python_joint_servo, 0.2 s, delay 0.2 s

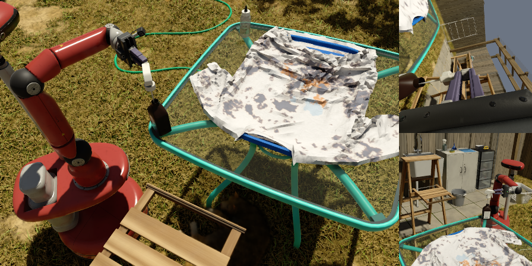R joints -3 -8 28 103 -83 96 6, 427 -8 993, 40 -91 -4, 1 -4 100, 16. Torso joints 185. Camera 413 -899 1633, 13 63 -77, 96 -28 -7
arm.servo_j([-0.053, -0.146, 0.487, 1.801, -1.446, 1.680, 0.113])
arm.gripper.move(0.016)
torso.move(0.185)

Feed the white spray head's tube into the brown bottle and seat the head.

arm.servo_j([-0.058, -0.138, 0.492, 1.931, -1.428, 1.671, 0.251])
arm.gripper.move(0.000)
